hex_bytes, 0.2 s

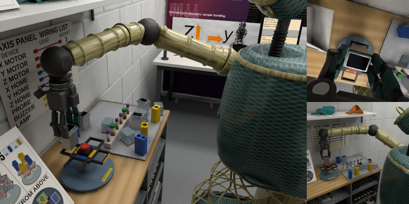R -272 464 660, 0 100 0, 30 0 95, 55. Camera 653, 2 48 88, 100 -3 0

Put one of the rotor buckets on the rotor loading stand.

802804842800800800977
